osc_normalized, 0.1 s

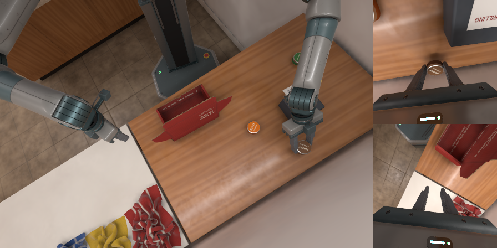R 606 -312 221, 0 0 -100, 81 59 0, 38. L 836 334 48, 49 10 -86, -19 98 0, 55. Base. Camera 869 -17 922, -30 -7 -95, 29 94 -16

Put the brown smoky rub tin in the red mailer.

[-0.003, 0.001, 0.002, 0.000, 0.000, 0.000, 0.41, -0.090, -0.035, 0.070, 0.002, -0.003, 0.013, 0.23, 0.000, 0.000, 0.000]
